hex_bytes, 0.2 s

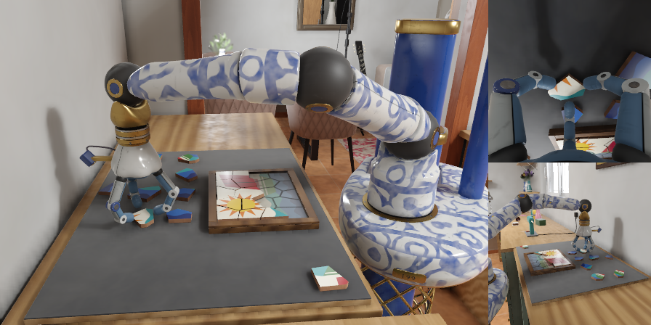R -199 384 692, 0 100 0, 54 0 84, 46, tips 0 -31 133, 27 15 133, -27 15 132. Base. Camera 407, 0 37 93, 100 0 0

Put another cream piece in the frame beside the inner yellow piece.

7F88088338007FF80FAD7800800800800800800800800800800800800
